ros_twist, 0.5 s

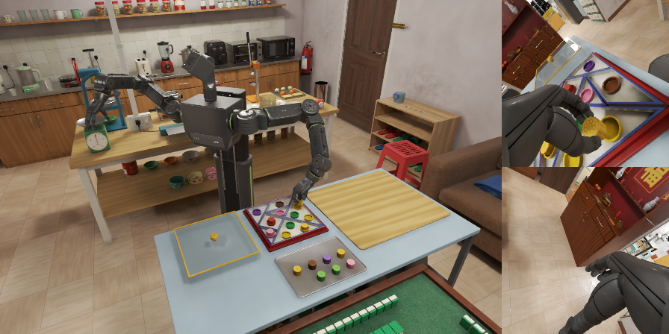R 358 -440 400, 0 0 -100, 100 0 0, 81, tips 13 -10 103, 18 89 104, 3 90 105, -11 90 102, -24 88 86. L 131 497 68, 0 1 -100, -75 66 0, 25, tips 13 -19 104, 20 -56 106, 5 -56 105, -8 -35 50, -18 -34 45. Base. Camera 1255 842 934, -76 -40 -50, -45 89 -4

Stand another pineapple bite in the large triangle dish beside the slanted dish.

right_twist: {linear: {x: 0.000, y: 0.001, z: 0.000}, angular: {x: 0.00, y: 0.00, z: 0.00}}
right_gripper: {position: 0.081}
right_thumb: {thumb_x: 0.000, thumb_y: 0.000, thumb_z: 0.000}
right_index: {index_x: 0.000, index_y: 0.000, index_z: 0.000}
right_middle: {middle_x: 0.000, middle_y: 0.000, middle_z: 0.000}
right_ring: {ring_x: 0.000, ring_y: 0.000, ring_z: 0.000}
right_little: {little_x: 0.000, little_y: 0.000, little_z: 0.000}
left_twist: {linear: {x: -0.003, y: -0.003, z: -0.011}, angular: {x: 0.00, y: 0.01, z: -0.01}}
left_gripper: {position: 0.010}
left_thumb: {thumb_x: 0.000, thumb_y: 0.000, thumb_z: 0.000}
left_index: {index_x: 0.000, index_y: 0.000, index_z: 0.000}
left_middle: {middle_x: 0.000, middle_y: 0.000, middle_z: 0.000}
left_ring: {ring_x: 0.000, ring_y: 0.000, ring_z: 0.000}
left_little: {little_x: 0.000, little_y: 0.000, little_z: 0.000}
cmd_vel: {linear: {x: 0.000, y: 0.000}, angular: {z: 0.000}}
